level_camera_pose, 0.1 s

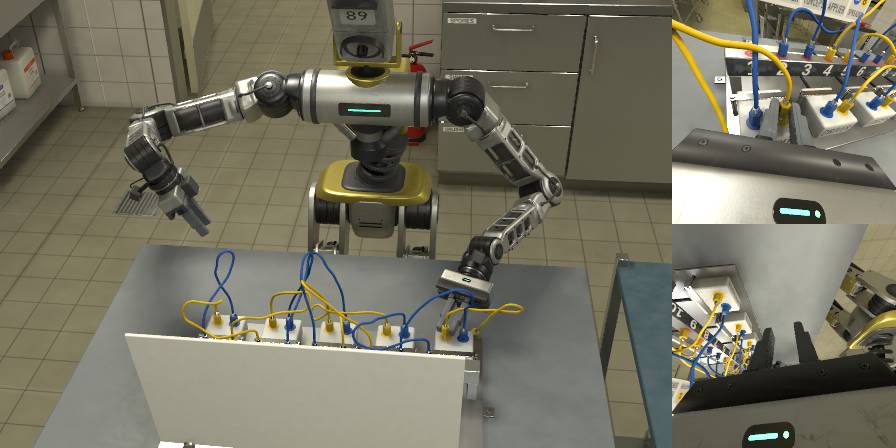R -323 1039 1506, 48 88 2, -3 -1 100, 28. L 186 1171 1306, -48 30 -83, -87 1 50, 15. Base. Camera 1240, -2 57 82, 100 4 0
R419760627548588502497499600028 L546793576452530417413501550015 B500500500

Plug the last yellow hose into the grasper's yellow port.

R419760626548588502497499600028 L546795577453531418413500550000
